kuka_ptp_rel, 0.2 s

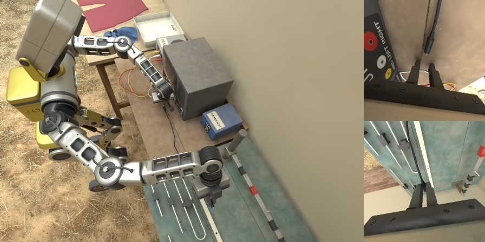R joints 108 59 -95 50 -114 98 -107, 493 -615 1013, 3 -43 -90, 100 6 0, 10. L joints 90 -11 -107 55 -89 97 -23, 472 -18 816, -1 40 -92, -100 -1 0, 22. Torso joints 326. Base. Camera 315 -667 1732, 22 46 -86, 95 -31 7

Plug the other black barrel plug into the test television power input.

R: GRIP(0.4)
